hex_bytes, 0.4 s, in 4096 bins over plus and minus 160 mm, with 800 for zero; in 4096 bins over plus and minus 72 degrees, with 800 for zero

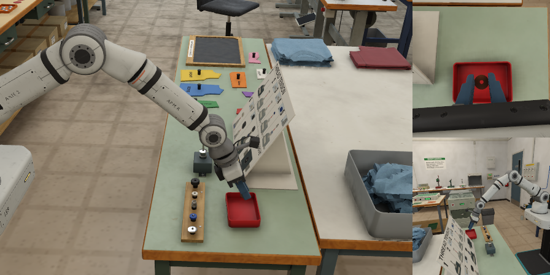R 133 799 1070, 45 89 4, 10 0 -99, 23. Base. Camera 877, 2 50 86, 100 -3 0

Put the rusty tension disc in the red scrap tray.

7F77FF815800800800D19800800800
